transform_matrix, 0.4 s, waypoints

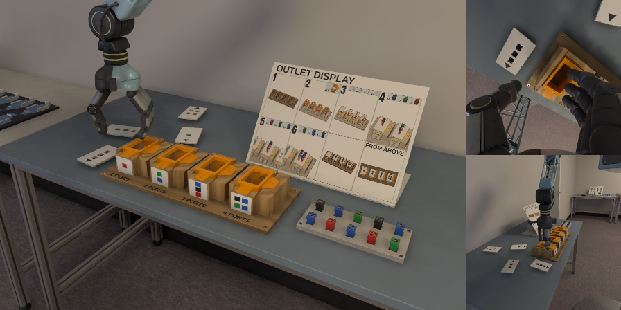R 453 132 122, -1 0 -100, 70 -72 -1, 86, tips 0 -55 176, 30 54 178, 0 54 178, -30 53 178. Camera -120 -791 577, 66 60 -46, 68 -74 1
matrix: 0.716 0.698 -0.011 0.453 0.698 -0.716 -0.001 0.132 -0.008 -0.007 -1.000 0.122; gripper: 0.086; thumb: 0.000 -0.055 0.176; index: 0.030 0.054 0.178; middle: 0.000 0.054 0.178; ring: -0.030 0.053 0.178

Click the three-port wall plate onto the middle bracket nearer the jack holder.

matrix: 0.968 0.250 -0.006 0.429 0.250 -0.968 -0.003 0.211 -0.007 0.001 -1.000 0.090; thumb: 0.000 -0.056 0.176
